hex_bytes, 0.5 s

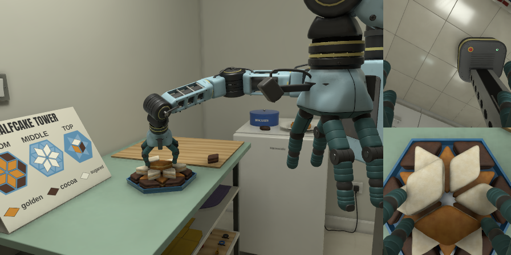R -121 328 1039, -6 87 48, 99 0 12, 81, tips 19 -49 131, 19 48 131, -19 46 132, -19 -46 132. L 168 148 372, 0 100 0, -12 0 99, 112, tips 19 66 131, 19 -66 131, -19 -66 131, -19 66 131. Base. Camera 419, -1 21 98, 100 4 0

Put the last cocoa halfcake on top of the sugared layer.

80B80E80E8008008004468008008008008008008008217FF8007DC7F3800800800800800800000800800800800800800800800800800800800800800800
